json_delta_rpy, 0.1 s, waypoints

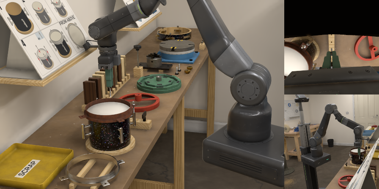R 601 103 1015, -1 0 -100, 44 -90 0, 4. Base. Camera -594 1350 1618, 60 -72 -36, -78 -63 -3

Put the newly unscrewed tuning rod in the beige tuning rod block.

{"arm": {"position": {"x": 0.1, "y": 0.6, "z": -43.9}, "rotation": {"roll": 0.0, "pitch": -0.4, "yaw": -3.0}, "grip": 0.00}, "base": {"forward": 0.3, "left": -0.8, "turn_left": 0.0}}
